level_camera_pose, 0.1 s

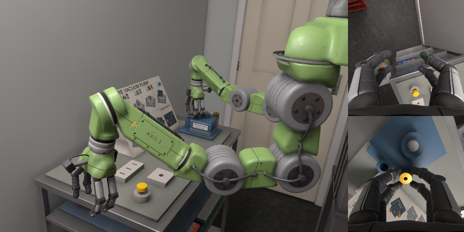R 131 520 1391, 0 100 0, 44 0 -90, 17, tips 18 -17 147, 18 17 147, -18 17 147, -18 -17 146. L -184 468 600, -20 98 -1, -72 -14 68, 59, tips 18 38 147, 18 -38 147, -18 -38 147, -18 38 147. Base. Camera 644, 2 36 93, 100 -5 0
R533630598500600500544500410017t500500500i500500500m500500500r500500500 L454617400480598499428486568059t500500500i500500500m500500500r500500500 B500500500

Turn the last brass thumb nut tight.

R533630598499600500583500445009t500505500i500495500m500495500r500504501 L454617400480598499428486568060
